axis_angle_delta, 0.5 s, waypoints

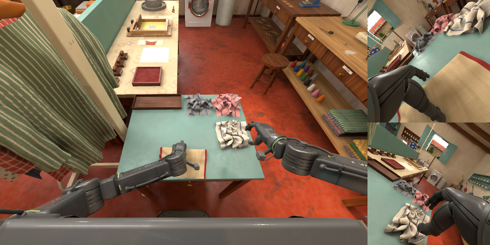R 415 -262 1002, 30 17 -94, 95 0 31, 40, tips 12 13 104, 20 65 105, 5 65 105, -8 34 56, -18 33 50. L 414 5 819, 7 0 -100, -99 9 -7, 81, tips 12 8 104, 20 -87 105, 6 -86 105, -8 -34 55, -18 -33 50. Base. Head 0 54. Camera 125 -2 1498, 58 0 -81, 0 -100 0

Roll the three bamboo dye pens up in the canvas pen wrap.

right gripper: 4.0; thumb: 0.0 0.0 0.0; index: 0.0 0.0 0.0; middle: 0.0 0.0 0.0; little: -0.1 0.0 -0.1
left position: 0.2 0.0 0.1; rotation: 0.02 1.00 0.01 3.0; gripper: 7.1; thumb: 0.0 -0.6 0.1; index: 0.0 0.4 0.1; middle: 0.0 0.5 0.0; ring: 0.0 0.0 -0.1; little: 0.0 0.1 0.0
base: 0.0 0.0 0.0
head: 0.1 0.0
